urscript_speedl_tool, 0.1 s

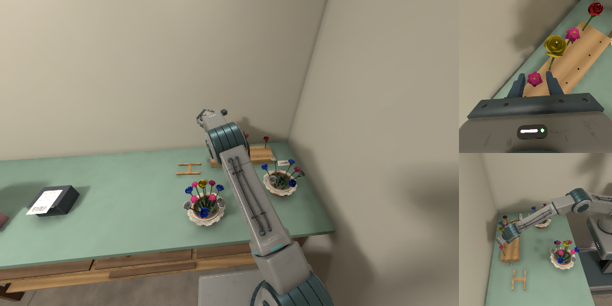R -23 598 800, 37 81 46, 77 1 -63, 44. Base. Camera 736, 0 67 75, 100 0 0

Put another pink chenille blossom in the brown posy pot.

speedl(in_tool([0.003, 0.005, 0.007, 0.05, -0.05, 0.04]), a=5)
rq_move(200)
set_base([0.000, 0.000, 0.00])
